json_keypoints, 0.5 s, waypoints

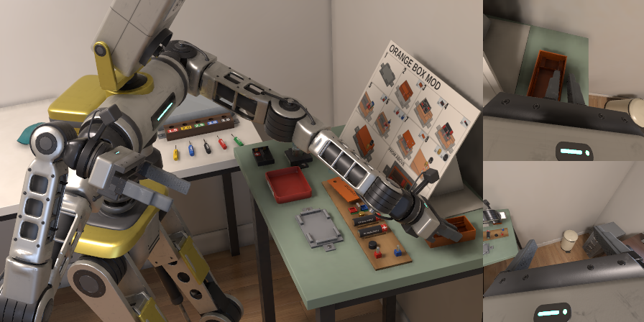R 310 -381 1251, 93 3 -37, 18 -90 39, 110. L 709 101 872, 66 38 -64, 50 -87 0, 15. Base. Camera 772 -1229 1910, -32 78 -54, 94 32 -9
{"right": {"points": [198.2, -384.0, 1295.6, 297.7, -322.4, 1225.3, 321.4, -439.6, 1276.5]}, "left": {"points": [629.1, 54.8, 948.6, 717.6, 85.4, 871.6, 699.9, 116.1, 871.5]}, "base": [0.0, 0.0, 0.000]}

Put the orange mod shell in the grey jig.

{"right": {"points": [198.2, -384.0, 1295.7, 297.7, -322.5, 1225.4, 321.4, -439.6, 1276.5]}, "left": {"points": [626.2, 54.7, 957.6, 712.5, 88.1, 880.6, 703.0, 106.2, 880.5]}, "base": [-0.1, 0.0, 0.000]}
